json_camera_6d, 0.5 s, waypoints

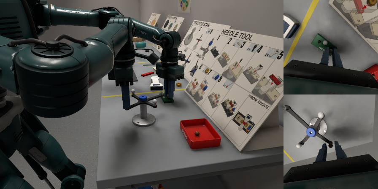R -46 23 614, 4 92 40, 7 40 -92, 26. L 108 -2 813, 3 92 39, 56 31 -77, 13. Base. Camera 361, -4 -92 -40
{"right": {"position": [-0.046, 0.023, 0.614], "rotation": [0.997, -0.063, 0.054, 0.074, 0.396, -0.915], "gripper": 0.026}, "left": {"position": [0.108, -0.002, 0.813], "rotation": [0.825, -0.247, 0.508, 0.564, 0.306, -0.767], "gripper": 0.013}, "base": [0.000, 0.000, 0.000]}

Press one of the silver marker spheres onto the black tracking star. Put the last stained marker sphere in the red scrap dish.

{"right": {"position": [-0.046, 0.023, 0.614], "rotation": [0.997, -0.063, 0.054, 0.074, 0.396, -0.915], "gripper": 0.000}, "left": {"position": [0.108, -0.002, 0.813], "rotation": [0.825, -0.247, 0.508, 0.564, 0.305, -0.767], "gripper": 0.000}, "base": [0.000, 0.000, 0.000]}
